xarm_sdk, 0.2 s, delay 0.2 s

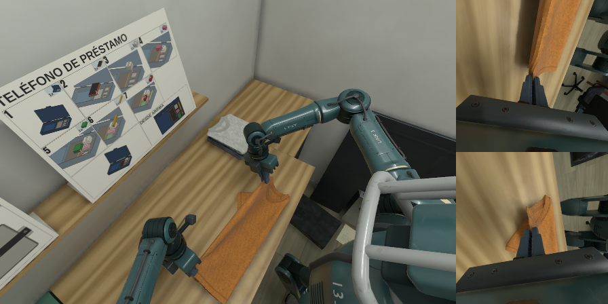R 408 -216 98, -34 0 -94, -94 -1 34, 4. L 408 171 96, -34 -1 -94, -94 -1 34, 4. Base. Camera 241 219 825, 38 -49 -79, -78 -62 0
right.set_servo_cartesian([408.0, -216.3, 98.0, 160.1, 0.1, -89.5])
right.set_gripper_position(29)
left.set_servo_cartesian([407.7, 170.8, 96.5, 160.2, -0.1, -89.3])
left.set_gripper_position(28)
base.move(0.0, 0.0, 0.0)

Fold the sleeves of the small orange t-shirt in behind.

right.set_servo_cartesian([425.7, -215.4, 100.9, 158.9, -0.2, -89.5])
right.set_gripper_position(27)
left.set_servo_cartesian([425.1, 170.7, 99.9, 158.6, -0.3, -89.3])
left.set_gripper_position(22)
